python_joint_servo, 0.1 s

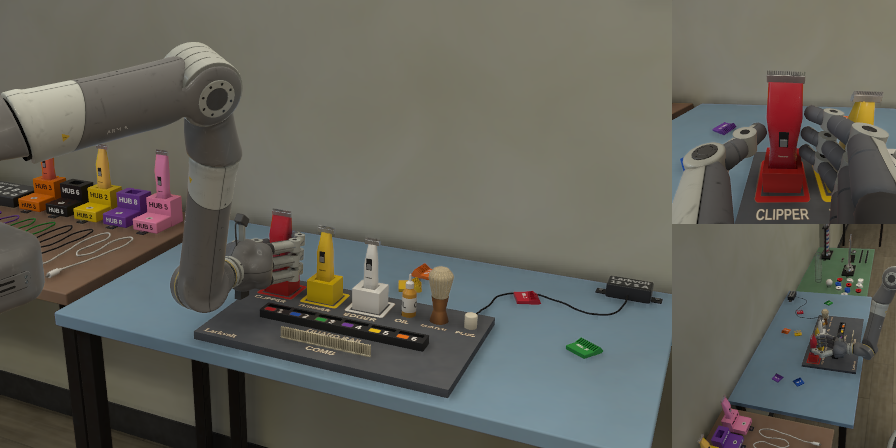R joints 19 75 17 105 4 -93 103, 765 45 113, 98 20 -9, 20 -98 -2, 46, tips 0 -36 176, 30 35 178, 0 33 177, -30 34 177. Torso joints 866. Base. Camera -419 -1029 732, 74 58 -33, 62 -79 0
arm.servo_j([0.325, 1.314, 0.303, 1.836, 0.074, -1.621, 1.805])
arm.gripper.move(0.046)
arm.move_thumb(0.000, -0.036, 0.176)
arm.move_index(0.030, 0.035, 0.178)
arm.move_middle(0.000, 0.033, 0.177)
arm.move_ring(-0.030, 0.034, 0.177)
torso.move(0.866)
base.move(0.000, 0.000, 0.000)

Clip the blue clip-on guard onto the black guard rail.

arm.gripper.move(0.049)
arm.move_thumb(0.000, -0.037, 0.176)
arm.move_index(0.030, 0.036, 0.178)
arm.move_middle(0.000, 0.035, 0.178)
arm.move_ring(-0.030, 0.035, 0.178)
base.move(0.000, 0.000, -0.001)
